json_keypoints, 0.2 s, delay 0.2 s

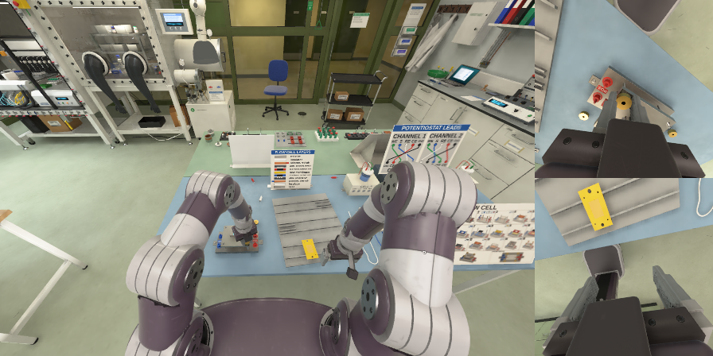R 288 -262 187, 1 0 -100, 0 -100 0, 94. L 415 89 99, 0 0 -100, -42 91 0, 25. Base. Camera 25 -1 868, 72 -1 -69, -1 -100 0
{"right": {"points": [287.5, -262.2, 306.5, 288.3, -205.2, 186.5, 288.2, -319.2, 186.5]}, "left": {"points": [415.0, 89.1, 219.1, 405.9, 109.2, 99.0, 425.0, 68.3, 99.2]}, "base": [0.0, 0.0, 0.000]}

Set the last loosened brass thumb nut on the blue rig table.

{"right": {"points": [287.8, -262.4, 306.4, 288.5, -205.5, 186.3, 288.5, -319.5, 186.4]}, "left": {"points": [414.8, 88.0, 219.4, 396.2, 92.4, 99.3, 434.4, 84.6, 99.4]}}
